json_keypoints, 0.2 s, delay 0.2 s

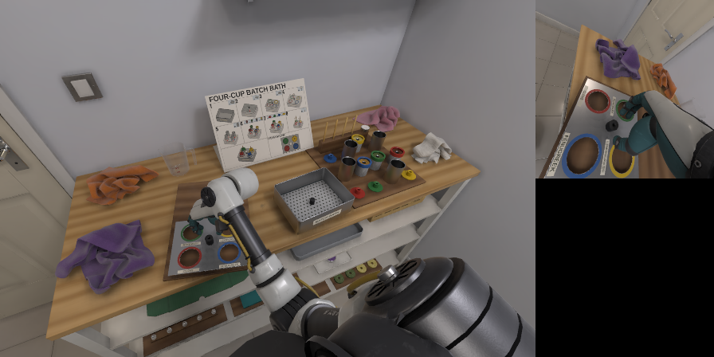R 485 -160 78, 0 0 -100, 72 70 0, 42, tips 15 19 125, 23 75 126, 6 75 125, -10 40 66, -21 39 60. Base. Head -37 45. Camera 57 -51 695, 57 -43 -70, -60 -80 0
{"arm": {"points": [484.2, -159.3, 198.5, 462.6, -181.3, 78.5, 506.7, -138.4, 78.5], "thumb": [14.7, 18.7, 124.5], "index": [23.4, 75.0, 125.6], "middle": [6.2, 75.4, 125.5], "ring": [-9.8, 40.3, 65.9], "little": [-21.3, 38.8, 59.8]}, "base": [0.0, 0.0, 0.000], "head": [-0.648, 0.779]}

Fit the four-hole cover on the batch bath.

{"arm": {"points": [485.4, -153.5, 188.0, 464.1, -175.6, 67.9, 507.7, -131.5, 68.0], "thumb": [14.8, 18.9, 124.5], "index": [23.4, 74.9, 125.6], "middle": [6.2, 75.5, 125.4], "ring": [-9.9, 40.4, 66.1], "little": [-20.7, 38.7, 59.1]}, "base": [-0.2, 0.1, 0.000]}
